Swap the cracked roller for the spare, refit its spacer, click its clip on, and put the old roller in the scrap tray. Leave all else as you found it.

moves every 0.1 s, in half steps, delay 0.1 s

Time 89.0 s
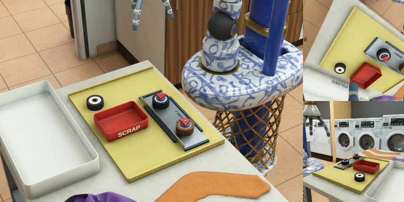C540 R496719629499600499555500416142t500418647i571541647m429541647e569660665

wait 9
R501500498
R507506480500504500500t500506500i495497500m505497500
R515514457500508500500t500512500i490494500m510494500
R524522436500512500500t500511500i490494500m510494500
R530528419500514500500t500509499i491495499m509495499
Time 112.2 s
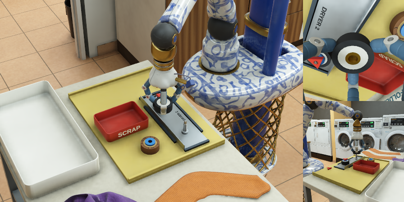C540 R515755551500600500413500450052t500465640i529517639m471516639e549669620

R568498469
R548500477
R529500486
R513500494
R504498499
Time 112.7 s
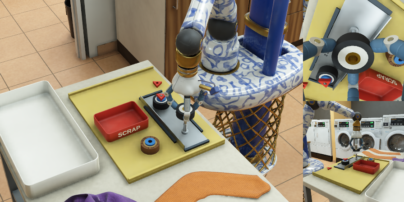C540 R527755545500600500413500450052t500465640i529517639m471516639e552669619

hold
hold
hold
R498520501
R498538501
R500538500
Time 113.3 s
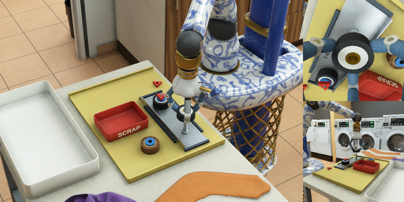C540 R527759545500600500413501450052t500465640i529517639m471516639e552670617

R500530500m513494495
R500524500
R500518500
R500508500
hold
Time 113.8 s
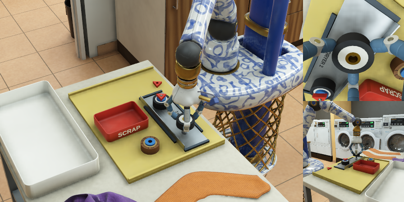C540 R527765545500600500413501450052t500465640i529517639m471516639e551671616

hold
R501514502
R501530502
R500530500
R500520500
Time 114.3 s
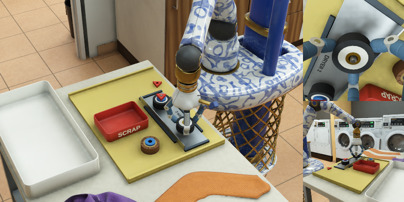C540 R527770545500600500413501450052t500465640i529517639m471517639e550672614

R500510500
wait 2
R501502502t500505498i493496497m507497498
Rt500500501i499500500m501500500
R500502500t500499501i500500501m499500501
R500498500t500498503i501500503m499500503
R500486500t500500502i501500503m499500503
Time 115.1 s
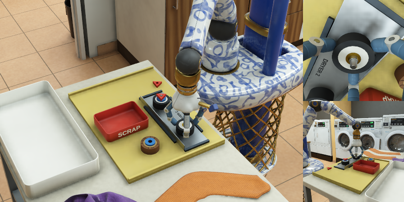C540 R527771545500600500413500450055t500464641i531518639m470517639e550672614

R500470500m500500502
R500462500t500500501
R500464500t500499500i499500500
R500476500t500498500i501501500m499501500
Rt500498499m498502500
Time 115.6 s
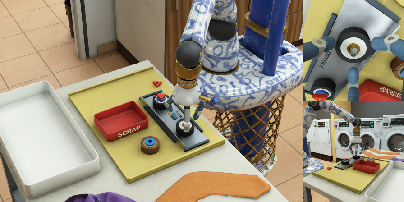C540 R527764545500600500413500450056t500463644i532518642m469518642e551670616

Rt500498499i502502500m497502500
hold
R498498499t500501497i500500497m500500497
R485492492t500506493i494497490m505497490
R468484482t500511492i495497496m505497496
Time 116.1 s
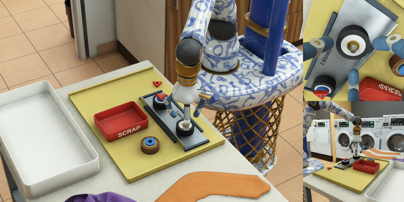C540 R526762544500600500413500450056t500463639i531518638m469518638e551671616

R449478470t500506498i497498500m503498500
R436478461t500496503i500499498m501499498
R428484455t500497499i498499496m502499496
R426492454t500500495
R433498460t500505495i497499498m502499498
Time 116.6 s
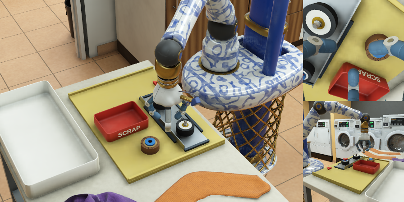C540 R511757535501600501413501450048t500466636i527516634m473516634e544677608

R448502468t500504498i498498499m502498499
R465500478
R478500487t500502500i499499500
R488500495t500499500i497499499m503499499
Rt500505497i492496496m508496496
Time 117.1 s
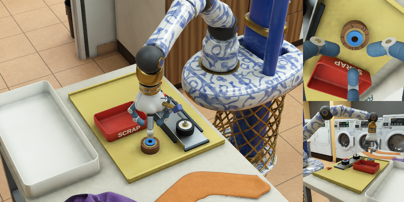C540 R499757528501600500413501450041t500471633i525514632m475514633e537687600

Rt500501500i500500501m501500500
Ri502501501m498501501
Ri504502502
hold
R500502500
R500512500
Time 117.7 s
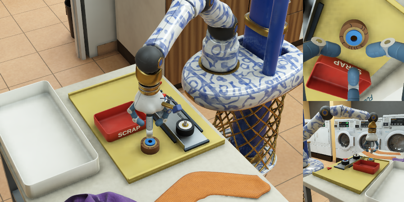C540 R499757528500600500413500450039t500472633i524514632m476514632e536687600

R502526499
R502536499
R500542500
R500542500
R500538500
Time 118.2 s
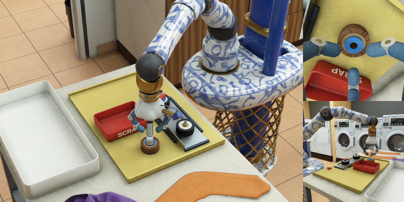C540 R499765528500600500413500450039t500472633i524514633m476514632e536688599

R501532502
R501522502
R500510500
R500504500
hold
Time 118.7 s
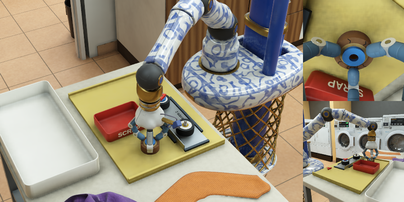C540 R499772528500600500413500450039t500472632i524514632m476514632e535689598

hold
Rt500507500i496498501m504498501
Rt500512500i491495501m509495501
Ri490495500m510494500
Rt500499499i499500499m501499499
Rt500499498i497499497m503499497
hold
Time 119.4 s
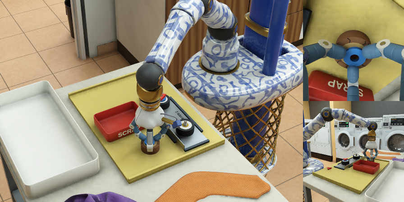C540 R499772528500600500413500450027t500479632i519511632m481510632e536689598

Ri498499499m503500499
hold
hold
R500490500
R500476500
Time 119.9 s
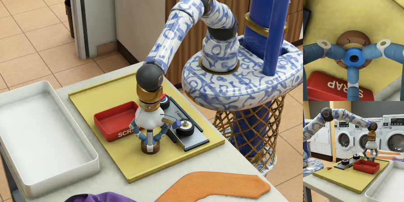C540 R499772528500600500413500450027t500479631i519511631m481511631e536689598

R500456500t500503500i496498499m503498499
R505442503t500503499m504497498
R525432516t500504499i495497498m505497498
R552432532t500505498i494497497m506496497
R577456548t500505497i494496496m507496496
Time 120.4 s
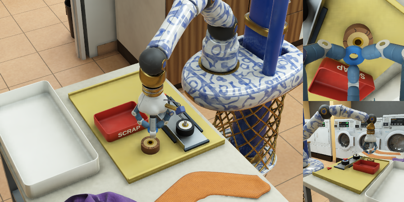C540 R505756531500600500414500450026t500479632i518511632m482510632e540682604

R590486557
R584498552
R568498544
R548500531
R532500518
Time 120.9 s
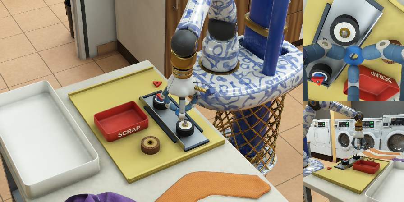C540 R525754544500600500413500450026t500479632i518511632m482510632e551669618

R515500508
hold
hold
hold
hold
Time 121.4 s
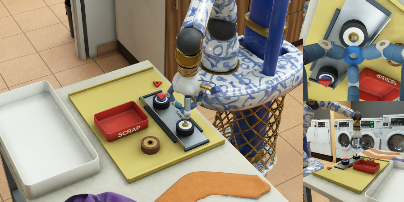C540 R527754545500600500413500450026t500479632i518511632m482510632e552669619

R500514500
R502528501
R502538501
R500542500
R500540500
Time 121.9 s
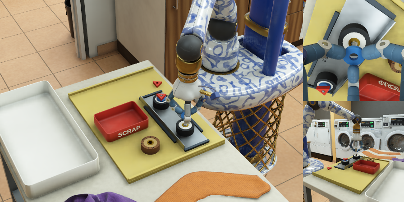C540 R527762545500600500413501450026t500479632i518511632m482510632e551670616

R500534500e503506487
R501524502
R501516502
R500510500
hold
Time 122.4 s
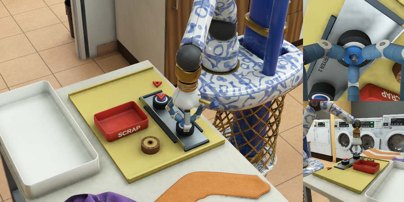C540 R527768545500600500413500450026t500479632i518511632m482511632e551671614

hold
Rt500504498i495497498m505497498
R500502500t500501499i498499499m502499499
Rt500499500i501500500m499500500
R500498500t500498500i501501500m499501500
R500482500t500498500i502501500m498501500
R498464507500498500500t500497500i502501500m498502500
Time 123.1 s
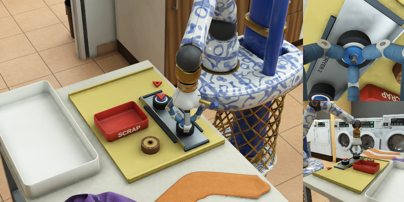C540 R527767545500600500413500450029t500478632i519511632m481511632e552671615

R489458530500488500500m498501500
R481460559499478498500i502501501
R471476586499470498500
R466492604502464499500m499500501
R464502613502458499500
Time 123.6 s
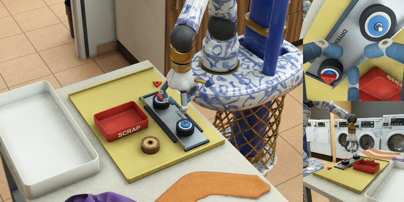C540 R522759560501600499424500435033t500476632i521512633m479512632e553666626

R464504613502454499500t500499501
R463504616502452499500
R462504614500452500500
R465502609502452499500
R469502599502454499500
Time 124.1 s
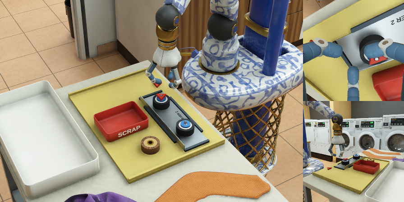C540 R511760594500600499463500407034t500475633i522512633m478512633e559660647

R473504584502458499500
R477502568502460499500
R484500548502466499500
R489502530502472499500
R493500514
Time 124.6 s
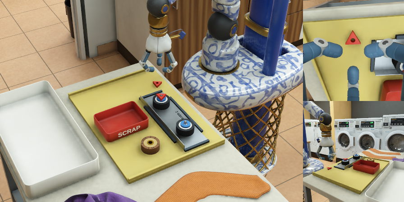C540 R506761610501600500495500400034t500475633i522512633m478512633e562660653

R497500505501496502500
R500500500
hold
hold
hold
R498514494500502500500
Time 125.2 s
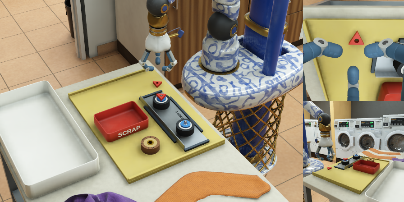C540 R506761611500600500500500400034t500475633i522512633m478512633e563660653

R497530488500504500500
R497544488500506500500
R500552494500506500500
R501548498
R499538498
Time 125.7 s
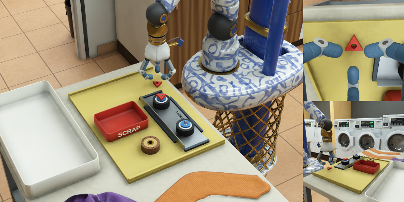C540 R505770609500600500496500400034t500475633i522512633m478512633e557660648

R500530500
R500522500
R500510500
hold
R501500502
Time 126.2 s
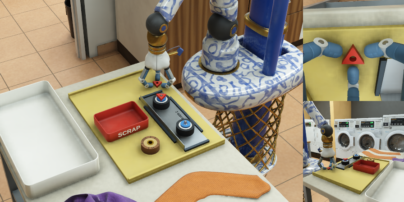C540 R505778608500600500495500400034t500475633i522512633m478512633e554661644

hold
Rt500503500i497499500m503499500
Rt500506500i496498500m505498500
Ri496498500m505498500
Rt500504500i496497500m505497500
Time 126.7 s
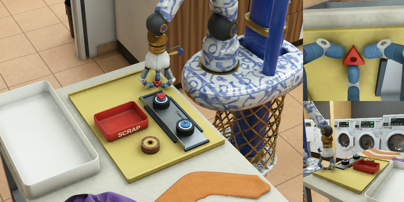C540 R505778609500600500495500400027t500479633i519511633m481511633e554661644

Rt500503500i496497500m505497500
Rt500503500i496497500m505497500
Rt500504500i495498500m505497500
Rt500504500i495498500m505497500
Rt500504497i494497496m506496495
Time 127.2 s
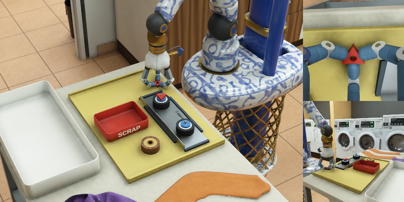C540 R505778609500600500495500400015t500483633i514508633m487507634e554661644

Rt500513490i482490484m518489483
Rt500521482i474485471m527485470
Rt500523480i472483468m528484467
hold
Rt500522481
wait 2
R500472500
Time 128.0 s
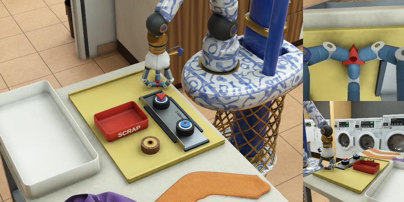C540 R505778609500600500495500400013t500485632i513508632m489507632e554661644

R499440498
R499414498
R501406489
R514424453
R531452413502498499500
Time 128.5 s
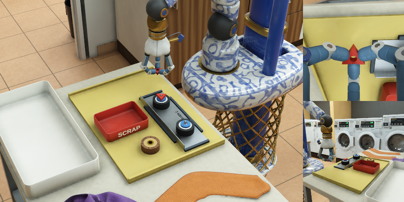C540 R506759606500600500495500400013t500485632i513508632m489507632e562660652

R538478388
R540492380499498498500
R542500377498498499500
R543502373498498501500
R542502377498498501500
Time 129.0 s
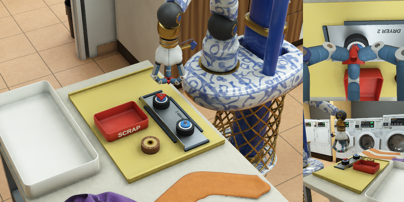C540 R515754578500600501497501400013t500485632i513508632m489507632e556661641

R540502386
R534500402498498499500e491524434
R528500420
R520502443498498501500
R511502464
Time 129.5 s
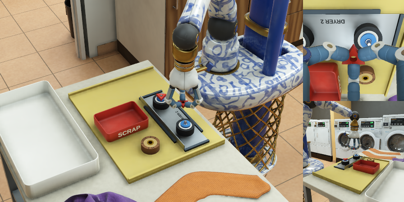C540 R526754548501600501499501400013t500485632i513508632m489507632e552668620

R506500484
hold
hold
hold
hold
R498516499
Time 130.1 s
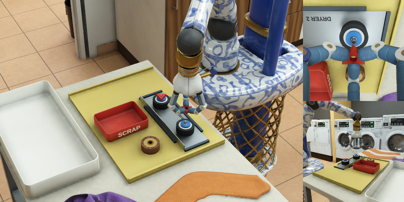C540 R527754545500600501499501400013t500485632i513508632m489507632e551669619

R498532499
R498540499
R498540501
R500538500
R500532500
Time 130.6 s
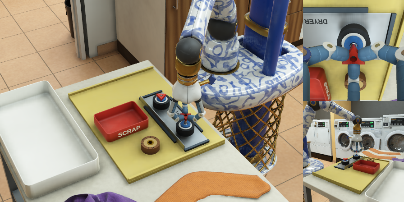C540 R527764545500600501499501400013t500485632i513508632m489507632e550671616

R500524500
R500518500
R500516500
R500524500
R500530500
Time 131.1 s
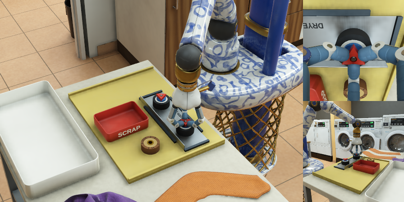C540 R527767545500600500499500400013t500485632i513508632m488507632e550671615

R500534500
hold
Ri471484471m528483470
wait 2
R500522500
R500512500
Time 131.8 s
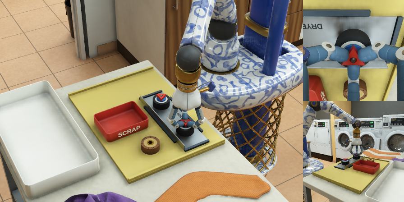C540 R527768545500600499499499400014t500484630i513508631m488507631e550672614

R500502500
R498496501
R499496502
Ri471484469m528484468
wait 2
R500498500t500512491i483490486m517490486
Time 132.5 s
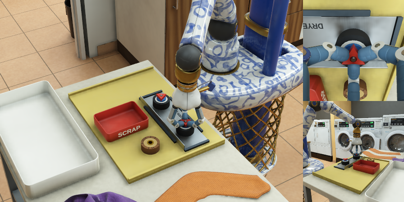C540 R527768545500600500499500400014t500484632i513508632m488507632e550671615

R500500500t500499500i499500500m501500500
Ri501500500m499500500
R500498500t500498500i501501500m499501500
R500482500t500498500i502501500m498501500
R495464497t500497500i502501500m498501500
R473454484500506500500t500493500i507504500m492505500
R446454467500512500500t500488500i511507500m488507500
R421472453500516500500t500486503i514508505m485509504
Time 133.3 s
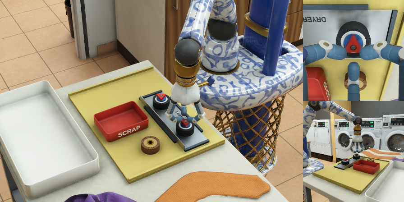C540 R523759542500600500496500400027t500478632i519511632m483510633e548672614

R411492445500518500500t500486509i516509512m484509511
R416502450500520500500t500486513i513508513m486508513
R433504460498520501500
R453502473498516501500t500495505
R470502481499512502500
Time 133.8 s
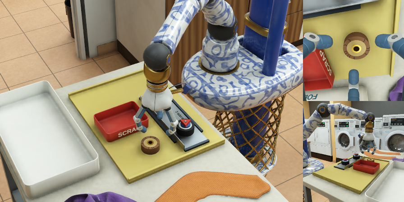C540 R504757531501600501481501402070t500458645i538522646m463522645e539683602

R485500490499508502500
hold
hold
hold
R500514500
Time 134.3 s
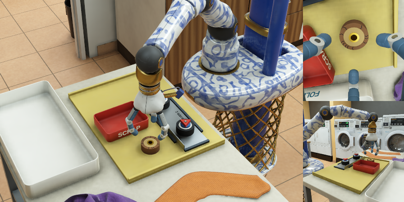C540 R499757528500600500474500403072t500456646i538523647m462522646e537687600

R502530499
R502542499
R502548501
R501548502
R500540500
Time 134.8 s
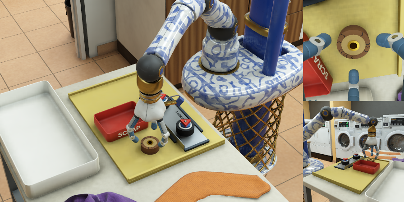C540 R500766528500600500475500403072t500456646i538523647m462522646e536688599

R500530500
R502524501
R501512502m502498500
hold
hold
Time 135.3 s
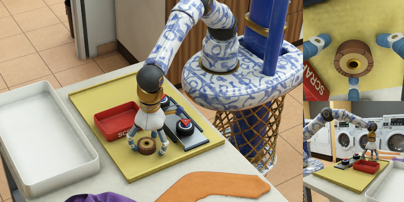C540 R500773528500600500475500403074t500456646i538523647m460524647e536689598

Rm503497500
R502496499
R502478499m504497500
R500456500
R498440501m502499500
